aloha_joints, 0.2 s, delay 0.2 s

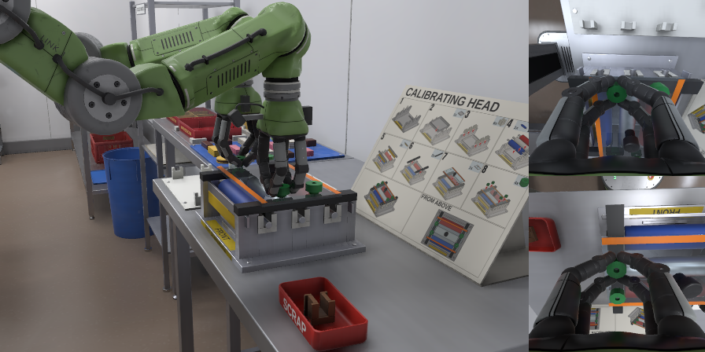R joints -11 -16 51 75 123 144 45, 456 -124 116, 0 0 -100, 1 100 0, 1, tips 19 -9 145, 18 8 146, -18 7 145, -18 -7 145. L joints -15 -20 66 60 130 134 -35, 458 95 116, -1 0 -100, 100 -1 -1, 2, tips 19 8 146, 18 -11 146, -18 -8 145, -18 9 146. Torso joints 848. Base. Camera 98 -925 381, 36 89 -27, 93 -38 0
[-0.265, -0.357, 1.146, 1.052, 2.275, 2.338, -0.611, 0.02, 0.019, 0.008, 0.146, 0.018, -0.011, 0.146, -0.018, -0.008, 0.145, -0.018, 0.009, 0.146, -0.196, -0.272, 0.892, 1.315, 2.153, 2.505, 0.789, 0.01, 0.019, -0.009, 0.145, 0.018, 0.008, 0.146, -0.018, 0.007, 0.145, -0.018, -0.007, 0.145, 0.848, 0.000, 0.000, 0.000]

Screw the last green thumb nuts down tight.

[-0.262, -0.417, 1.275, 0.938, 2.334, 2.250, -1.477, 0.02, 0.019, 0.009, 0.146, 0.018, -0.010, 0.146, -0.018, -0.010, 0.146, -0.018, 0.007, 0.146, -0.196, -0.179, 0.710, 1.453, 2.061, 2.618, 1.623, 0.00, 0.019, -0.003, 0.142, 0.018, -0.002, 0.142, -0.018, -0.001, 0.141, -0.018, 0.000, 0.141, 0.848, 0.000, 0.000, 0.000]
